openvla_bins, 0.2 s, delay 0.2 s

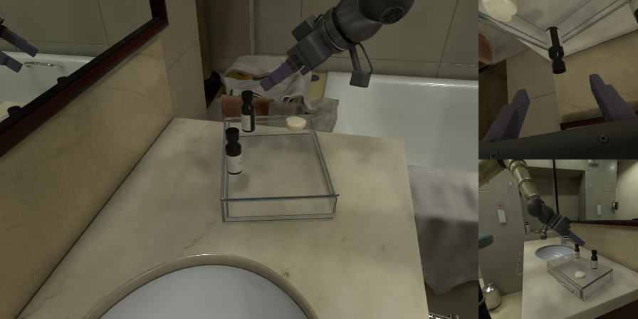R 72 -156 699, -60 33 72, -52 52 -67, 74. Camera 486, -4 -81 -59

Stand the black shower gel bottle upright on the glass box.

done
